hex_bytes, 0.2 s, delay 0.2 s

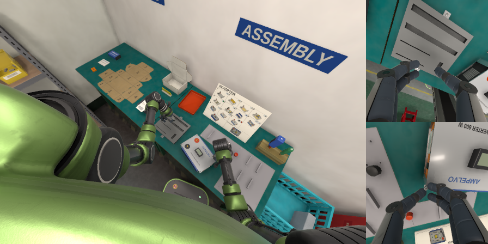R 238 919 218, -7 99 13, -71 -14 69, 1, tips 0 -10 146, 12 9 147, -12 8 146. L -111 867 495, 1 100 -1, 95 -1 -31, 30, tips 0 24 146, 12 -23 146, -12 -23 146. Base. Camera 1015, 0 87 49, 100 0 0

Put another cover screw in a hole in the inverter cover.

800800800800800800FFF800800800800800800800800800800800800800800800C23800800800800800800800800800800800800
